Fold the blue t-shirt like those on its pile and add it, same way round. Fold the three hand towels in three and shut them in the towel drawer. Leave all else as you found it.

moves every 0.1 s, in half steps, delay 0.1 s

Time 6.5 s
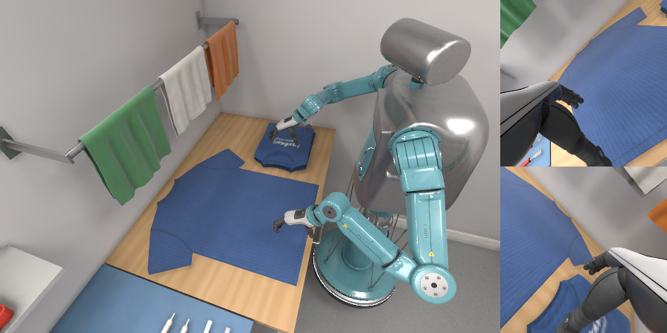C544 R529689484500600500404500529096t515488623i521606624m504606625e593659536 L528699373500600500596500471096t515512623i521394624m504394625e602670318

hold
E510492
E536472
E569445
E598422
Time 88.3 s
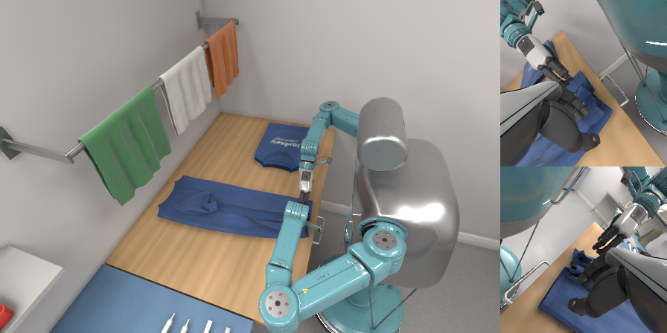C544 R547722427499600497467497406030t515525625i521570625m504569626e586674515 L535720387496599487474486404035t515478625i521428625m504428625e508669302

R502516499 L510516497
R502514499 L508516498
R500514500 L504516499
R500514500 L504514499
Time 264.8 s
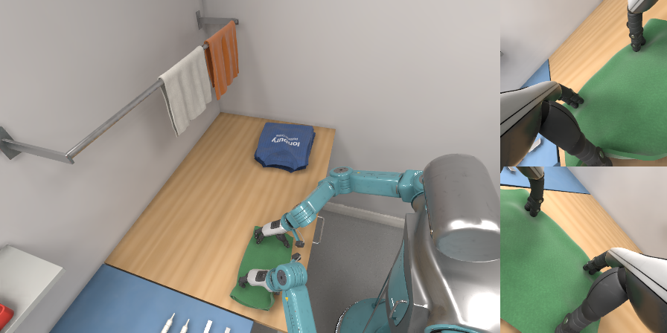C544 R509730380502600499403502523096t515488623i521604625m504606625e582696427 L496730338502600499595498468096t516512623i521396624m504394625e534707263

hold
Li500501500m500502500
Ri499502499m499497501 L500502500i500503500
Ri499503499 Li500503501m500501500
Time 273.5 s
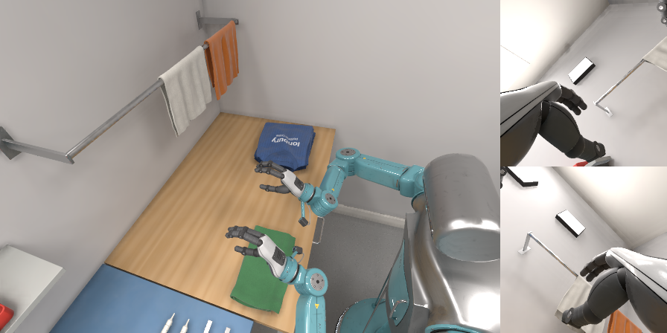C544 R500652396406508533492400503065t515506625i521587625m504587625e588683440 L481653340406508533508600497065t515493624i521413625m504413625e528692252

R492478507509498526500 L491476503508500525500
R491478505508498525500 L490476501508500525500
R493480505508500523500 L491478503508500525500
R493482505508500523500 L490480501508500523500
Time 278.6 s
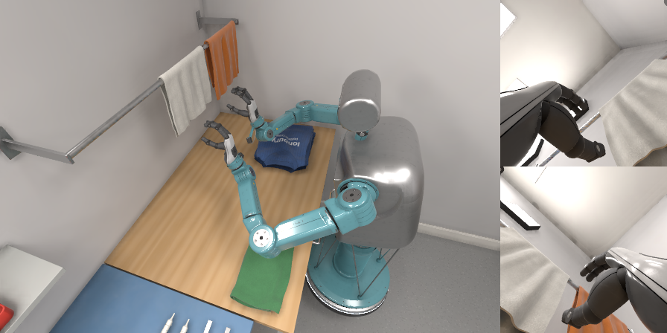C544 R473639499413461530537408487065t515506625i521587625m504587625e561683536 L453639441413461530463592513065t515493624i521413625m504413625e502691359

hold
hold
hold
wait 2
R490502501 L491500503
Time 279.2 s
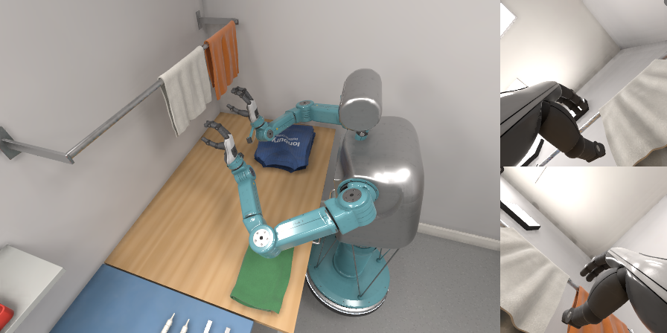C544 R473639499413461530537408487065t515506625i521587625m504587625e561683536 L453639441413461530463592513065t515493624i521413625m504413625e502691359

R481504500 L481502507
R473504501 L474502511
R470504504 L470502512
R466504505 L467502514
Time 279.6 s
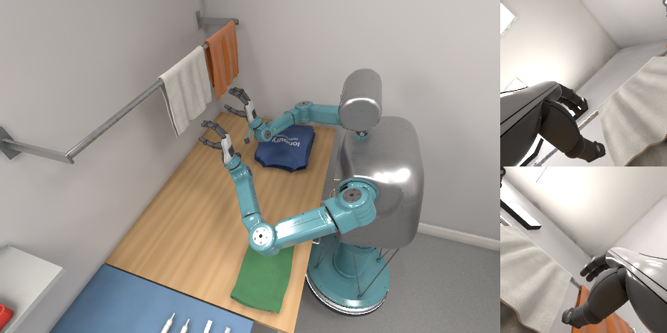C544 R469639499413461530537408487065t515506625i521587625m504587625e558683533 L449639443413461530463592513065t515493624i521413625m504413625e502690362

R461504505 L464502512
R460502506 L462500513
R460500507 L460500514500502500500
R462500511500502500500 L460500514
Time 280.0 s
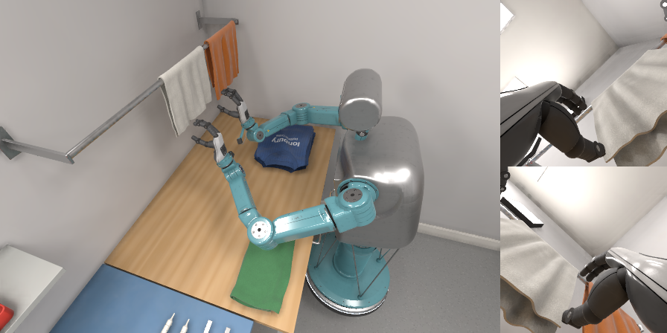C544 R461640501413461530537408487065t515506625i521587625m504587625e554682528 L441639446413461530463592513065t515493624i521413625m504413625e501688368

R462500511 L462500513500500500500
R463500511 L465500510
R467500509 L469498509
R475498507 L473498507
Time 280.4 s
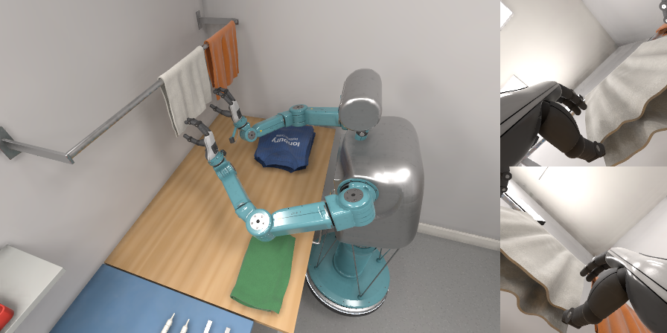C544 R453640503413461531537408487065t515506625i521587625m504587625e550681524 L434639448413460531463592513065t515493624i521413625m504413625e500686373

R481498507 L477498508
R489498506
L496500501
hold
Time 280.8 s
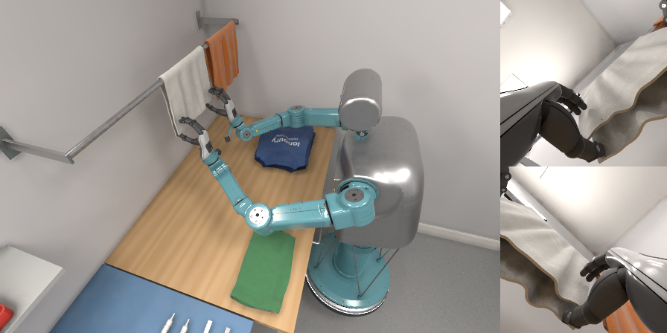C544 R449639505413461531537408487065t515506625i521587625m504587625e548680521 L429639450413461531463592513065t515493624i521413625m504413625e500684377

hold
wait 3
R499502498 L502500499
hold
hold
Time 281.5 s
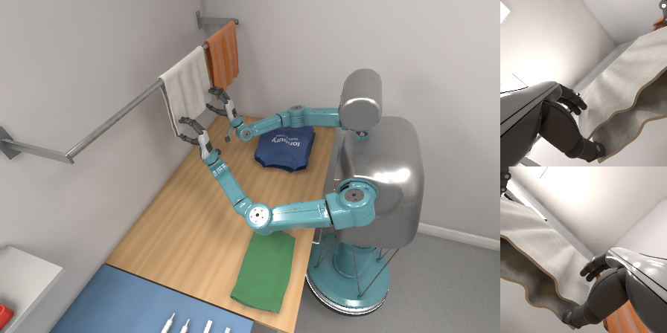C544 R449640504413461531537408487065t515506625i521587625m504587625e548680521 L430639450413461531463592513065t515493624i521413625m504413625e500685376

hold
Rt500502500i500497500m500497500 Lt500497500i500503500m500503500
Rt500504500i500495500m500495500 Lt500495500i500505500m500505500
Ri500495500m500495500 Li500505500m500505500
Rt500504500i500495500m500495500 Lt500495500i500505500m500505500
Rt500504500i500495500m500495500 Lt500496500i500505500m500505500
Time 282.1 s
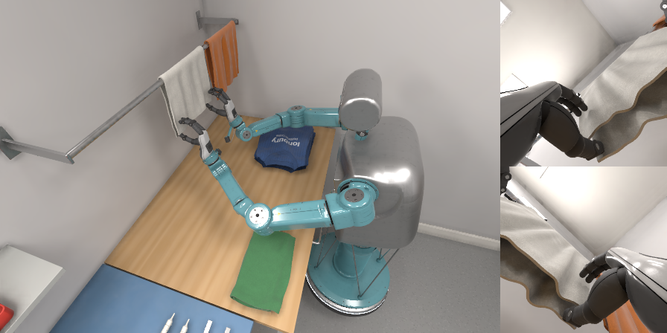C544 R449640504413461531537408487057t515510625i521582625m504582625e548680521 L429639450413461531463592513056t515489624i521418625m504418625e500685376

Rt500504500i500495500m500495500 Lt500496500i500505500m500505500
Rt500504500i500495500m500495500 Lt500496500i500505500m500505500
Rt500504500i500495500m500495500 Lt500496500i500505500m500505500
Rt500504500i500495500m500495500 Lt500496500i500505500m500505500
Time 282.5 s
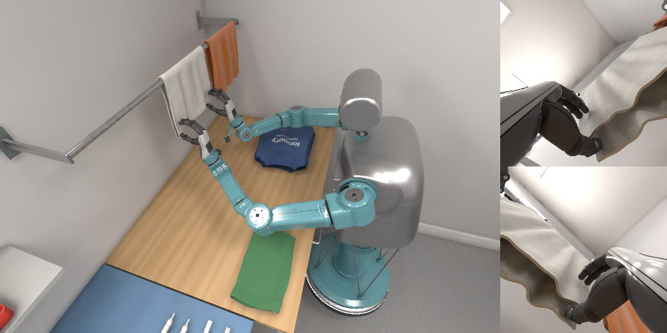C544 R449640504413461531537408487046t515514625i521576625m504576625e548680521 L429639450413461531463592513046t515484624i521424625m504424625e500685376

Rt500504500i500495500m500495500 Lt500496500i500505500m500505500
Rt500505500i500495500m500495500 Lt500496500i500505500m500505500
Rt500505500i500495500m500495500 Lt500496500i500505500m500505500
Rt500505500i500495500m500495500 Lt500496500i500505500m500505500
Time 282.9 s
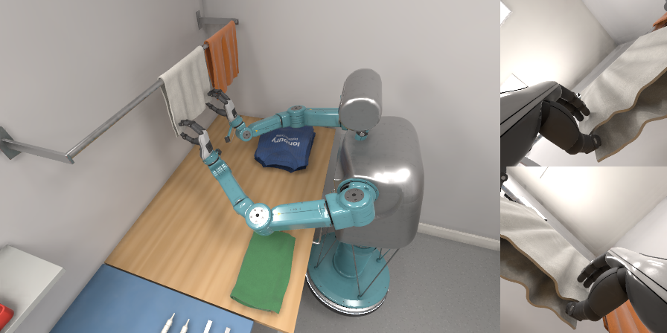C544 R449640504413461531537408487035t515519625i521570625m504570625e548680521 L429639450413461531463592513035t516480624i521430625m504430625e500685376

Rt500505500i500495500m500495500 Lt500495500i500505500m500505500
Rt500506500i500495500m500495500 Lt500495500i500505500m500505500
Rt500506500i500495500m500495500 Lt500495500i500505500m500505500
Rt500506500i500495500m500495500 Lt499495500i500505500m500505500
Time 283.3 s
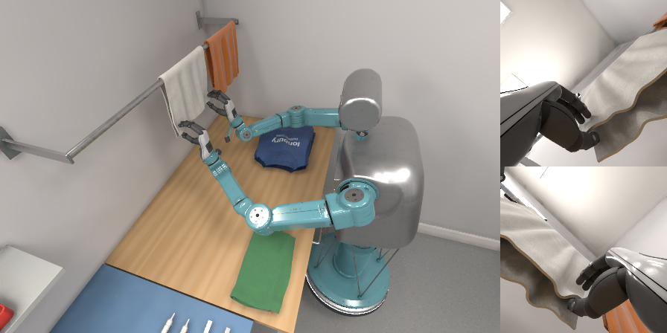C544 R449640504413461531537408487023t515525625i521564626m504564625e548680521 L429639450413461531463592513024t516475625i521436625m504436625e500685376

Rt500506500i500494500m500495500 Lt499495500i500505500m500505500
Rt500506500i500494500m500495500 Lt500495500i500505500m500505500
Rt500506500i500494500m500495500 Lt500495500i500505500m500505500
Rt500506500i500494500m500495500 Lt500495500i500506500m500505500
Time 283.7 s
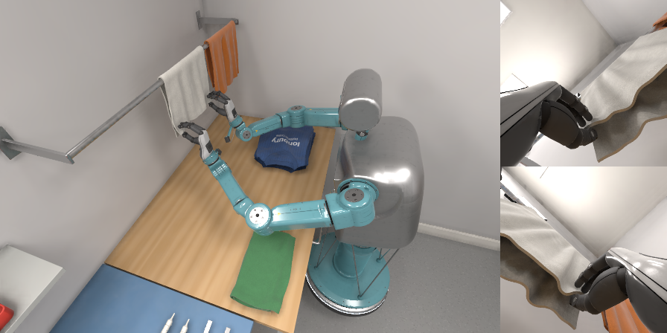C544 R449640504413461531537408487010t516532625i521557626m504558625e548680521 L429639450413461531463592513012t515469625i521442626m504442625e500685376

Rt500506500i500494500m500495500 Lt500495500i500506500m500505500
Rt500506500i500493499m500495500 Lt500495500i500506500m500505500
Rt500507499i500493498m500494499 Lt500494500i500507499m500506500
Rt500506499m500494499 Lt500493499m500506499
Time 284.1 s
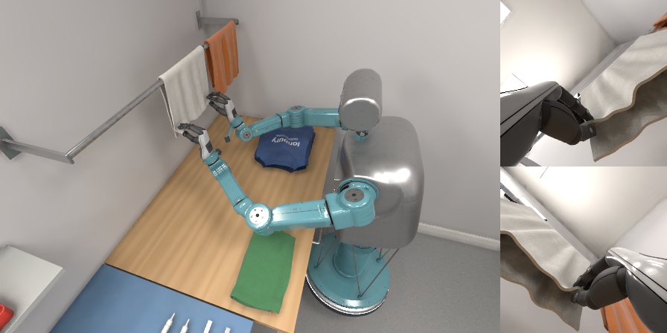C544 R449640504413461531537408487002t516536626i522553626m504553626e548680521 L429639450413461531463592513003t515465625i521447626m504447626e500685376

Rt500512496i499491497m500496497 Lt500495499i499505499m500502499
Rt502527490i497482493m500491495 Lt501480493i498514495m500507496
Rt504540480i496474487m501487492 Lt503466485i497522489m501512493
Rt505543477i495472485m501485492 Lt505458478i496529484m501515491
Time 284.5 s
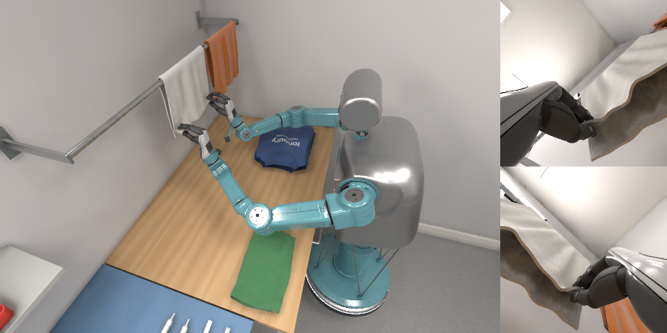C544 R449640504413461531537408487001t516536626i522552626m504552626e548680521 L429639450413461531463592513001t515464625i521448626m504449626e500685376

hold
hold
hold
Rt506541478i496472485
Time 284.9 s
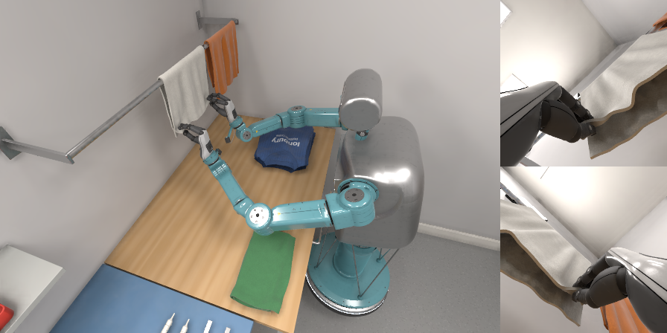C544 R449640504414461531537408487000t515538625i522551626m505552626e548680521 L429639450413461531463592513000t515463625i522448626m505450626e500685376

R500498500
hold
L498500501
hold
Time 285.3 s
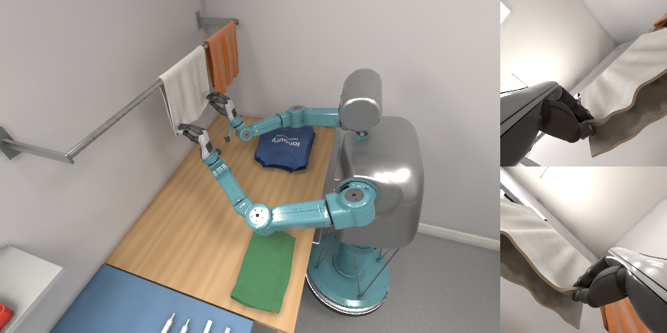C544 R449639504413461531537408487000t514539625i521551626m505551626e548680521 L429639450413461531463592513000t515463625i522448626m505450626e500685377

hold
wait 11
R498498501
L498498501
R500500500
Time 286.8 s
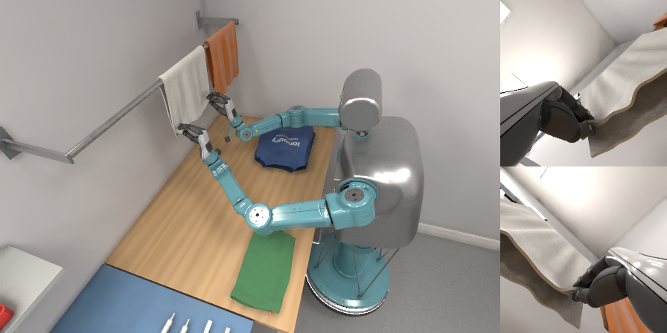C544 R449639504413461531537408487000t514539625i521551626m505551626e548680521 L429639450413461531463592513000t516463625i522448626m505450626e500684377

L500500500
hold
hold
hold
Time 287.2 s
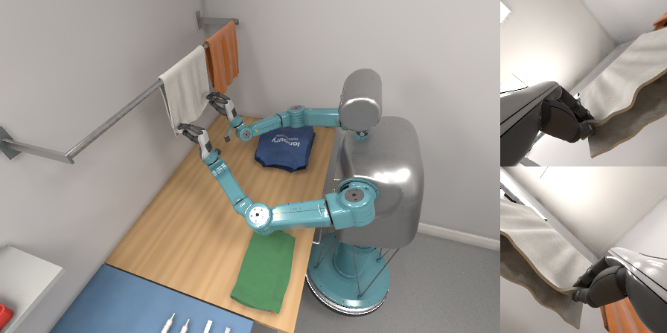C544 R449639504413461531537408487000t514539625i521551626m505551626e548680521 L429638450413461531463592513000t516463625i522448626m505450626e500684377

hold
hold
hold
R513496495499500496500e508492518 L511496496499500496500
R527490493497498492500e520494533 L525490491497500492500
